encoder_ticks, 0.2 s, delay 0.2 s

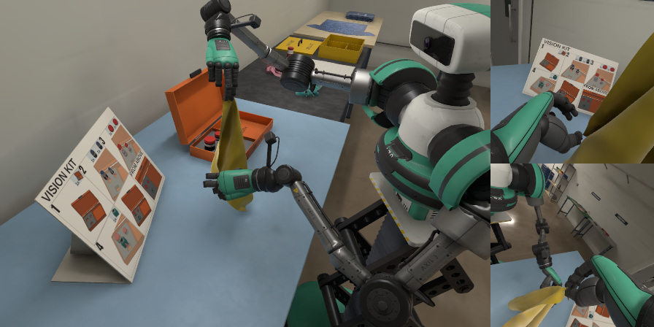R joints 89 29 -43 64 109 -106 -54, 515 -127 1226, -3 15 -99, -18 97 16, 0, tips 14 39 125, 21 51 125, 7 49 126, -10 43 56, -22 42 51. L joints 36 18 -52 109 -4 -60 107, 540 -76 997, 40 -72 -57, -90 -42 -9, 28, tips 15 -25 124, 24 -68 125, 6 -68 125, -10 -40 66, -21 -39 60. Torso joints 296. Base. Camera 530 645 1555, -7 -82 -57, -100 5 6
3064,2376,1559,2781,3290,840,1438,0,14,39,125,21,51,125,7,49,126,-10,43,56,-22,42,51,2458,2257,1460,3292,2000,1362,3260,28,15,-25,124,24,-68,125,6,-68,125,-10,-40,66,-21,-39,60,296,0,0,2048

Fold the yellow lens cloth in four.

3063,2376,1560,2783,3291,840,1439,0,19,70,111,20,37,119,5,34,117,-11,43,56,-22,42,51,2474,2185,1436,3211,1944,1364,3287,28,15,-25,124,24,-68,125,6,-68,126,-10,-40,67,-22,-39,60,296,0,0,2048
